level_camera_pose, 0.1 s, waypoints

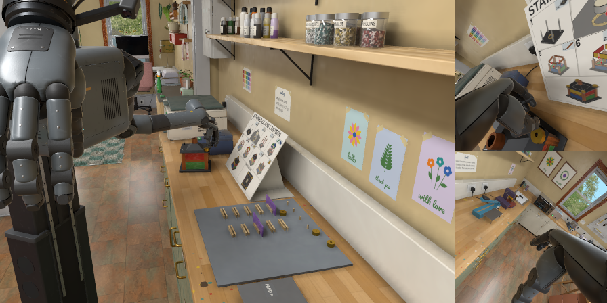R -162 129 336, -1 100 0, 19 0 -98, 96, tips 17 -13 122, 29 106 123, 6 107 125, -18 107 121. L -78 535 1658, 0 100 0, -47 0 -88, 22, tips 16 -30 123, 25 -68 125, 6 -68 125, -13 -40 66. Base. Camera 660, 0 32 95, 100 0 0
R460532334499600500519500402096t500500500i500500500m500500500r500500500 L481634664500600500453500412022t500500500i500500500m500500500r500500500 B500500500

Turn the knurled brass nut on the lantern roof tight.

R460532333499600500519500402096 L478634659500600500453501412028t503507501m500500499 B500500499
